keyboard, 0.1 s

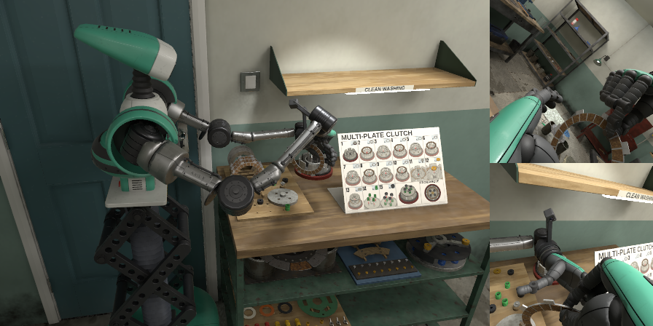R 216 511 1173, -26 89 37, 57 -17 81, 0, tips 16 40 124, 17 53 125, 6 45 62, -10 43 56, -22 42 51. L 227 560 1205, -47 4 -88, -88 -1 47, 96, tips 15 33 109, 21 -127 110, 4 -127 111, -13 -128 107, -30 -123 86. Base. Camera 801, 0 44 90, 100 0 0

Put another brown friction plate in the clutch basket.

L> a2 s3 k1
